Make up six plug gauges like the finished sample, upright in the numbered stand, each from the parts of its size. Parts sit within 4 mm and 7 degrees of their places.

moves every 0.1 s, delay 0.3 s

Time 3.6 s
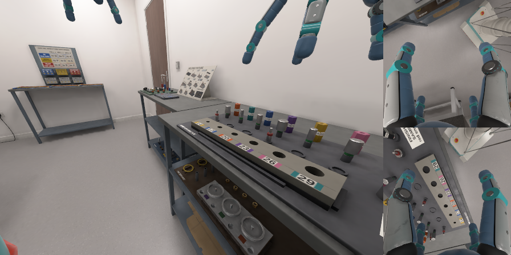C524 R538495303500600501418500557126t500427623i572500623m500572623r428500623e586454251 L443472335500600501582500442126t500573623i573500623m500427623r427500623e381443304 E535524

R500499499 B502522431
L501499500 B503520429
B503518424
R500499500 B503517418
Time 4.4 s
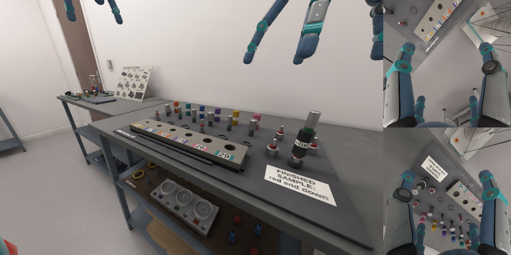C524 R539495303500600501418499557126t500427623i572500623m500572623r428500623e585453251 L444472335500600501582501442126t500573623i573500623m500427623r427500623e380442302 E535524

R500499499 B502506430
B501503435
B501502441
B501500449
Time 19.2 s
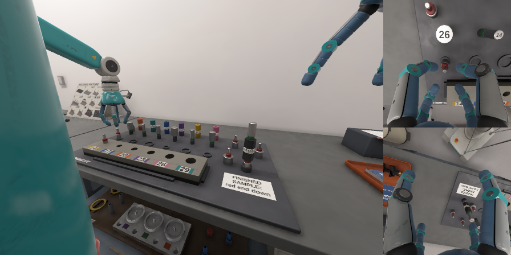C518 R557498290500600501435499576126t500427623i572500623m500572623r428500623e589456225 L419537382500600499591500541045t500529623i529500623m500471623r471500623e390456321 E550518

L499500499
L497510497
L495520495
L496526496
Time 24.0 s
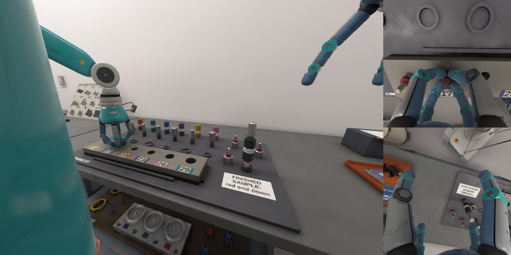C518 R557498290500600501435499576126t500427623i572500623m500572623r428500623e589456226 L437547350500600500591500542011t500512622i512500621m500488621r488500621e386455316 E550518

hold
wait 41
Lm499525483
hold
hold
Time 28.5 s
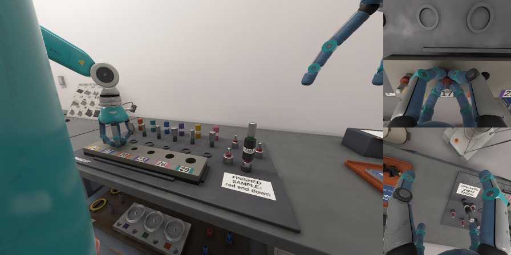C518 R557498290500600501435499576126t500427623i572500623m500572623r428500623e589456226 L437547350501600500591500542011t500512622i512500621m500488621r488500621e386455316 E550518

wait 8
Lm499525482
hold
hold
L500499500t500486491i479501487m499521486r521501486
Lt500494497i492500496m500509496r509500496
Lt500501500i501500500m500499500r499500500
Lt500502500i502500500m500498500r498500500
Lt500503500i503500500m500497500r497500500
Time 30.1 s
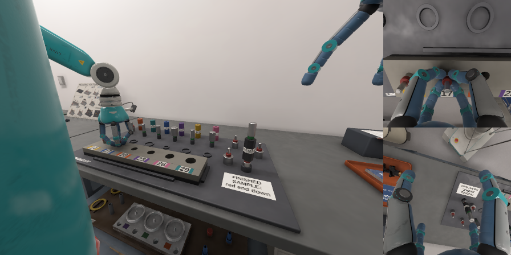C518 R557498290500600501435499576126t500427623i572500623m500572623r428500623e589456226 L437547350501600500591500542011t500512622i512500621m500488621r488500621e386455316 E550518

L500499500t500504500i503500500m500497500r497500500
L500498500t500508501i507500501m500492501r493500501
L500495499t500509501i507500501m500493501r493500501
L499485499t500506501
L499475500500501499500m500497501
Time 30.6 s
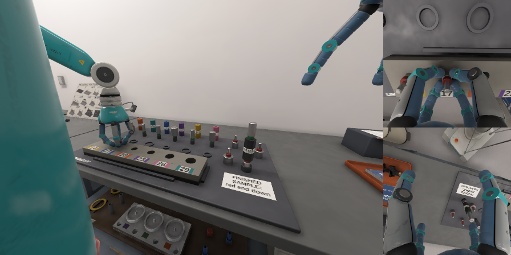C518 R557498290500600501435499576126t500427623i572500623m500572623r428500623e589456226 L437546350501600500591500542018t500515622i515500622m500484622r484500622e386455316 E550518

L498470507500505498500r498500500e490504486
L496471515501510496500i501500500e493504489
L493481528501514494500e498503498
L490493539501515494500e504503509
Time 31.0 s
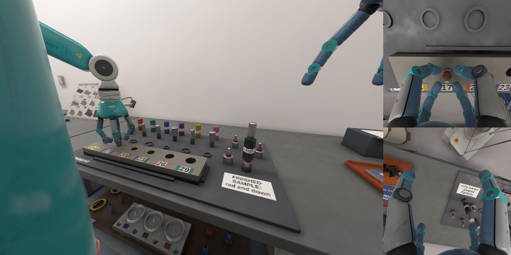C518 R557498290500600501435499576126t500427623i572500623m500572623r428500623e589456226 L437541350501600500591499541032t500523623i522500623m500478623r478500623e385454313 E550518

L489498545502516493500
L488499546502516493500
L488498545502516493500
L489498545503516493500
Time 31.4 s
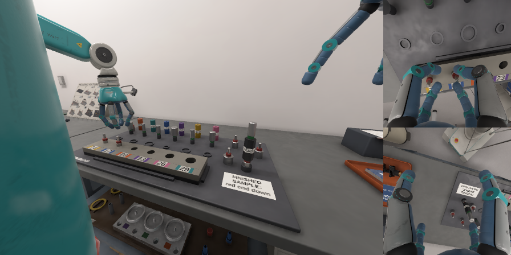C518 R557497290500600501435499576126t500427623i572500623m500572623r428500623e589456226 L433533364509600500597491521033t500524623i523500623m500477623r477500623e385456314 E550518

L489499545503516494500
L488499545502517494500
L488499545502517494500
L489502544503516494500
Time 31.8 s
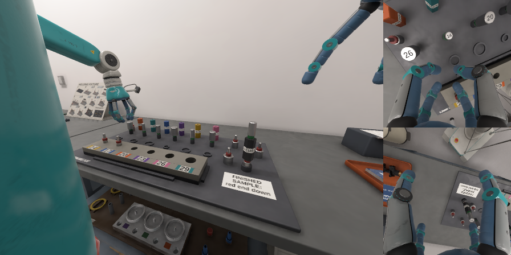C518 R557497290500600501435499576126t500427623i572500623m500572623r428500623e589456226 L429533382518598499598482500033t500524623i523500623m500477623r477500623e390457321 E550518

L491509536503514494500
L494515525503511495500e530521526
L497511513502506497500
L498503503501502499500
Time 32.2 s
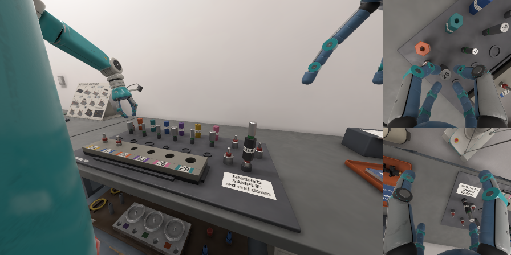C518 R557497290500600501435499576126t500427623i572500623m500572623r428500623e589456226 L424533401526596495593473476033t500524623i523500623m500477623r477500623e405457336 E550518

hold
hold
L499499500
hold
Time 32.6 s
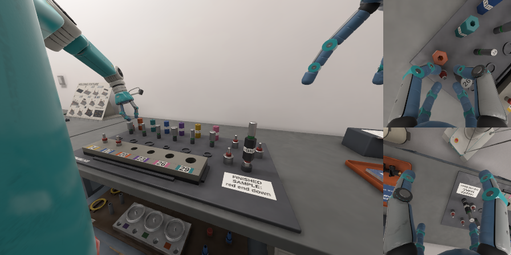C518 R557497290500600501435499576126t500427623i572500623m500572623r428500623e589456226 L423538407530595494589469466033t500524623i523500623m500477623r477500623e413463343 E550518

L497503499t500495500i496500500m500505500r504500500
L494510499
L494515500t500495500m500505500r504500500
L497516500t500496500i496500500m500503500r504500500
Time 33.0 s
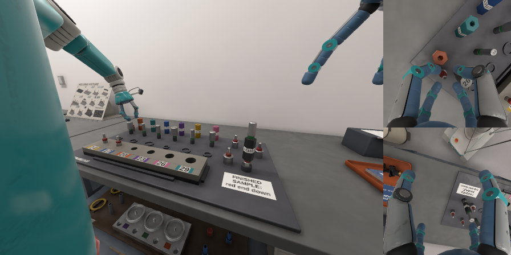C518 R557497290500600501435499576126t500427623i572500623m500572623r428500623e589456226 L423538408530595494589470466033t500524623i523500623m500477623r477500623e413463343 E550518

L499512500t500495498i493500498m500508497r508500497
Lt500499500i498500500m500501500r502500500
L499500499t500496498i495500498m500507497r506500498
Lt500492496i489500495m500512494r511500495
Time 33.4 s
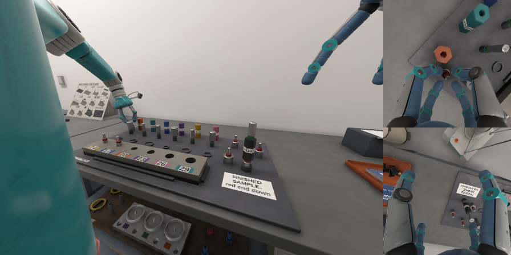C518 R557497290500600501435499576126t500427623i572500623m500572623r428500623e589456225 L421544407530595494589470466023t500518623i519500623m500482623r481500623e414467344 E550518

Lt500501501i501500501m500498501r499500501
L500498499t500499502i500500502m500499502r500500502
L501498499t500502501i501500501m500498501r499500501
Lt500489494i485500492m500513493r515500492
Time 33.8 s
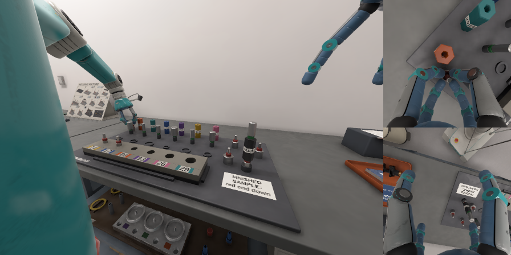C518 R557497290500600501435499576126t500427623i572500623m500572623r428500623e589456226 L421545408530595494589470466007t500512620i510500620m500491619r490500620e414468345 E550518

L500499499t500481488i473500481m500525483r527500481
Lt500480487i473500479m500527480r527500479
Lt500482488i475500481m500524482r525500481
hold
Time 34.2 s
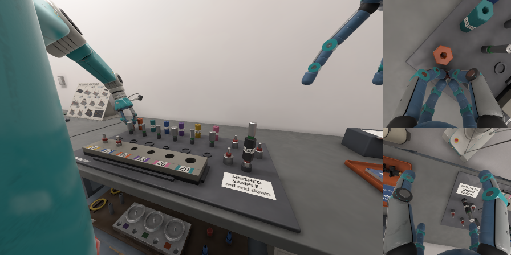C518 R557497290500600501435499576126t500427623i572500623m500572623r428500623e589456226 L421545407530595494589470466007t500511621i510500621m500491620r490500621e414467344 E550518

Lt500481487i476500482
Lm500522483
hold
hold
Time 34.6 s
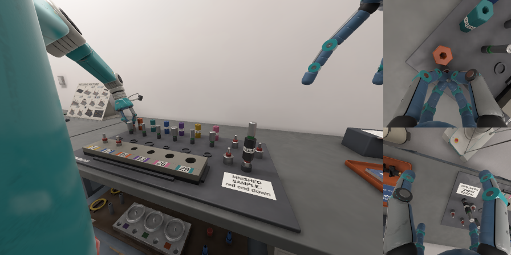C518 R557497290500600501435499576126t500427623i572500623m500572623r428500623e589456226 L421545407530595494589470466002t500510621i507500619m500495619r493500619e414467344 E550518

L499491499
L499481499500499500500
L500470499500496501500
L501463498499492503500
L503458492498489504500t500481486i476501481r523501482
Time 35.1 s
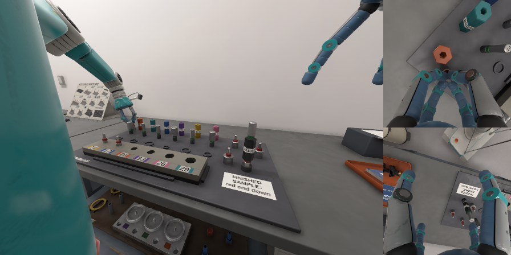C518 R557497290500600501435500576126t500427623i572500623m500572623r428500623e589456225 L421543407530595494589470466002t500510621i507500620m500495619r493500619e414466344 E550518

L507460482498487505500
L514475468498486506500i476501481r523501482
L520491457498486506500i476501481r523501482
L524501453498486506500i476501481r523501482
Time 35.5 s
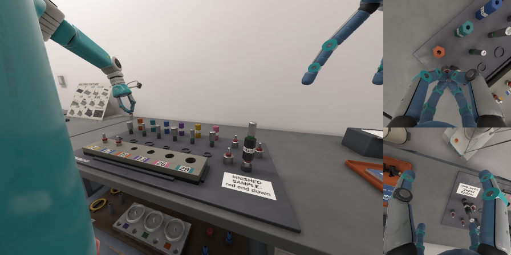C518 R557497290500600500435500576126t500427623i572500623m500572623r428500623e589456225 L423526404525597497595475481002t500510621i507500620m500495619r493500619e404457336 E550518

L525505452498486506500i476502481r523502482
L525507451498486505500i476502481r523502482e483500480
L525507450498486505500i476502481r523502482e487500484
L525507450498486506500i476502481r523502482e492499489
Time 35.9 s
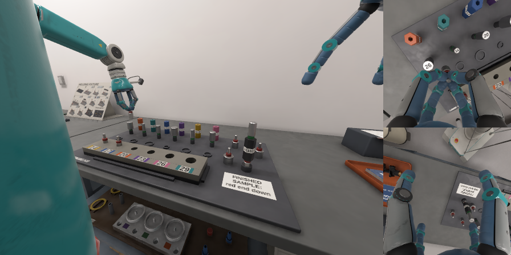C518 R557497290500600500435500576126t500427623i572500623m500572623r428500623e589456226 L433525385516599500599484501002t500510621i507500620m500495619r493500619e392455323 E550518

L525507450498485506500i476502481r523502482
L525507450498485506500i476502481r523502482
L524507452498486506500i476502481r523502482
L520510460498488505500i476502481r523502482
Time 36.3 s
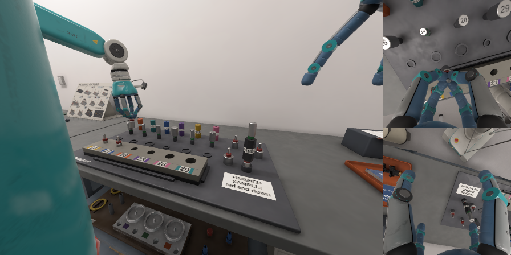C518 R557498290500600501435500576126t500427623i572500623m500572623r428500623e589456226 L442528367509600502598491519002t500510621i507500620m500495619r493500619e388455318 E550518

L515512469498490504500i476502481r523502482
L508508482499494502500i476502481r523502482
Lt500480486i476503481r523503482
L500499499i476503481r523503482
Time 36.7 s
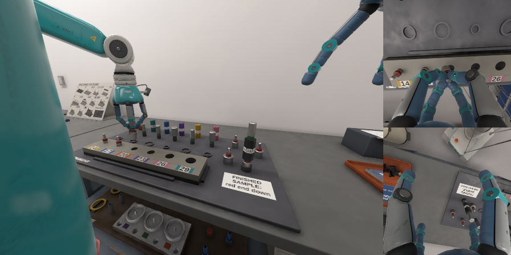C518 R557497290500600501435499576126t500427623i572500623m500572623r428500623e589456226 L453533347501600501592499539002t500510621i507500620m500495619r493500619e391453321 E550518

Li476503482r523503483
Li476503482r523503483
L498500500502499496500i476503482r523503483
L495501499504499492500i477503481r523503482e487502483
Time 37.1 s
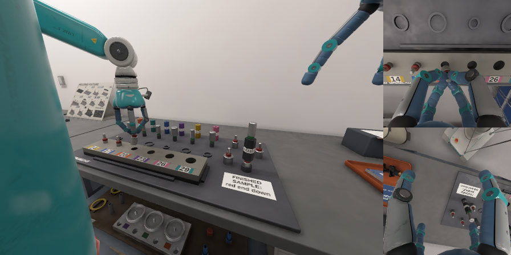C518 R557497290500600501435499576126t500427623i572500623m500572623r428500623e589456226 L454534345500600500591500541002t500510621i507500620m500495619r493500619e391453322 E550518

L493501498505500491500i476503481r523503482e483503478
L494500498506500491500i477503481r523503482
L497500499504500494500i477503482r523503482
Li477503482r523503482
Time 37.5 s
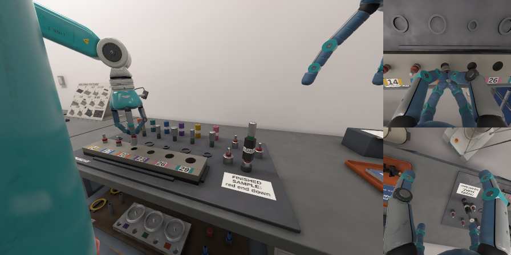C518 R557497290500600501435499576126t500427623i572500623m500572623r428500623e589456226 L453535345508600504590491542002t500510621i507500620m500495619r493500620e388453318 E550518

Li477503482r523503482
Li477503482r523504482
L499499499i477504482r523504482
L499502499i477504482m500521483r523504482
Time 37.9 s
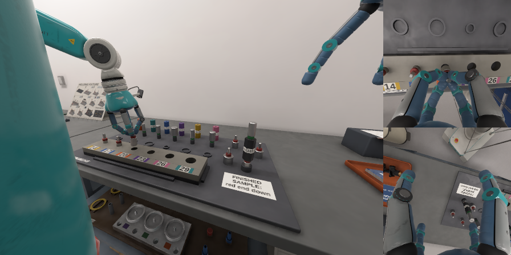C518 R557497290500600501435499576126t500427623i572500623m500572623r428500623e589456226 L452535345515599509590483541002t500510621i507500620m500495619r493500620e384454312 E550518

L499505498t500480485i477504482r523504482
L499505498i477504482r523504482
L500503499i477504482r523504482
L500502500i477504482r523504482
L499502500i477504482r523504482
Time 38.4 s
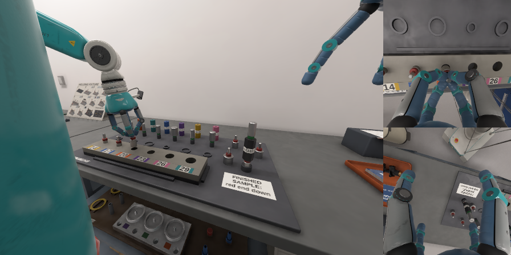C518 R557497290500600501435499576126t500427623i572500623m500572623r428500623e589456226 L452536344515599508590483541002t500510621i507500620m500495619r493500620e385454313 E550518

L499504500i477504482r523504482
L499506499i477504482r523504482
L499508499i477504482r523504482
L500507500i477504482r523504482
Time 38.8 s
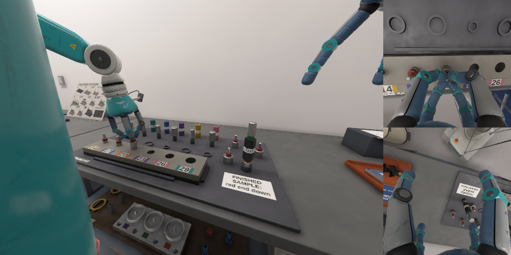C518 R557497290500600501435499576126t500427623i572500623m500572623r428500623e589456226 L452538344515599508590483541002t500510621i507500620m500495619r493500620e385453313 E550518

L500504500i477504482r523504482
Lt500479485i477504482r523504482
Li477504482m500521484r523504482
Li477504482r523504482
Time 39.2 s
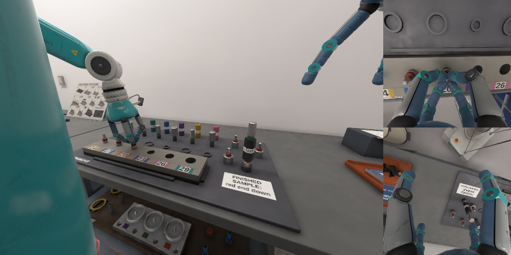C518 R557497290500600501435499576126t500427623i572500623m500572623r428500623e589456226 L452542344515599508590483541002t500510621i507500620m500495619r493500620e387453315 E550518

Li477504482r523504482
Li477504482r523504482
Li477504482r523504482
Li477504482r523504482
Li477504482m500520484r523504482
